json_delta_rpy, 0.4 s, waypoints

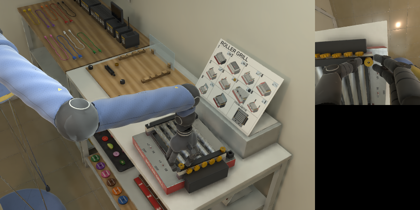R 564 -804 1020, 1 1 -100, -95 31 0, 29, tips 0 -26 177, 15 25 178, -15 25 178. Base. Camera -150 -1535 2160, 48 61 -63, 78 -62 0

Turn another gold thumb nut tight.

{"arm": {"position": {"x": -0.4, "y": 2.0, "z": 0.0}, "rotation": {"roll": -0.3, "pitch": 0.3, "yaw": 44.0}, "thumb": {"thumb_x": 0.0, "thumb_y": 0.1, "thumb_z": 0.1}, "index": {"index_x": 0.0, "index_y": 0.3, "index_z": -0.1}, "middle": {"middle_x": 0.0, "middle_y": -0.1, "middle_z": 0.1}}}
